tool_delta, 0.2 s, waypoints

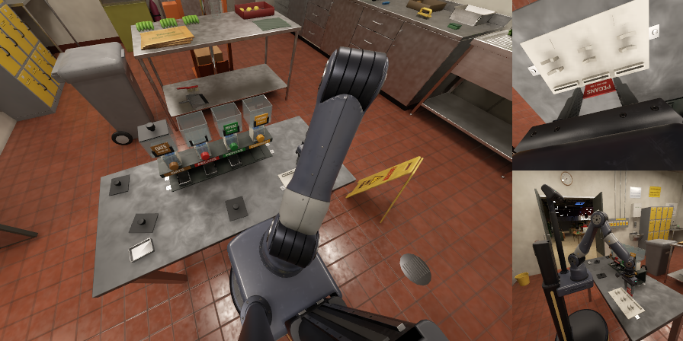R 235 669 499, -2 100 3, -91 0 -41, 60. Base. Head -24 56. Camera 751, 0 83 56, 100 0 0

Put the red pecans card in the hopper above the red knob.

R474577441499501499498 B500499500 E504499
